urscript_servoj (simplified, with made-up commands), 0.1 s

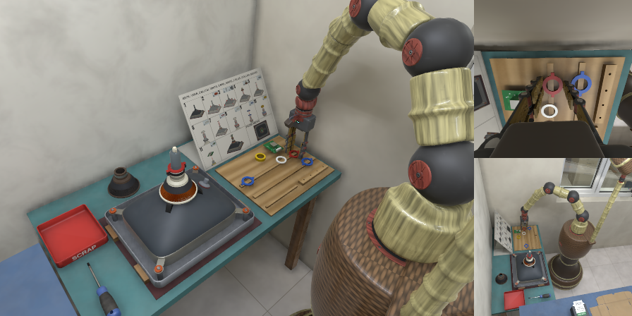R joints 40 39 36 76 0 30 58, 505 -390 28, 0 0 -100, -99 14 0, 44. Torso joints 227. Base. Camera 81 609 834, 45 -63 -63, -79 -61 5
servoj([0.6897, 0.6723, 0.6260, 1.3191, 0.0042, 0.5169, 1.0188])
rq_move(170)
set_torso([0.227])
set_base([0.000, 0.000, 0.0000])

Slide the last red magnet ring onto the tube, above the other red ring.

servoj([0.6893, 0.6628, 0.6246, 1.3247, 0.0041, 0.5220, 1.0194])
rq_move(187)
set_base([0.000, 0.000, -0.0003])
